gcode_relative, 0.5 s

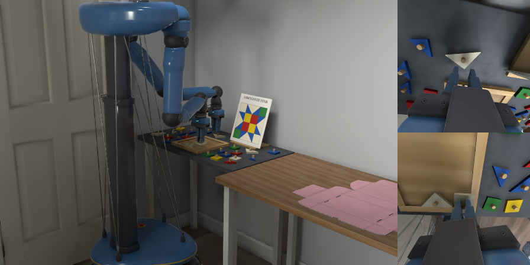R 324 -107 67, 0 -1 -100, 23 -97 1, 11. L 569 39 55, -1 0 -100, -1 -100 0, 26. Base. Camera -1365 -2098 810, 62 74 -26, 77 -64 0

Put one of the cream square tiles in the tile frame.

T1 G91 G1 X-2.4 Y5.0 Z-13.1 A0.0 B0.0 C0.0 S0.0
T2 G91 G1 X16.6 Y4.4 Z-8.6 A0.1 B0.0 C0.1 S25.6
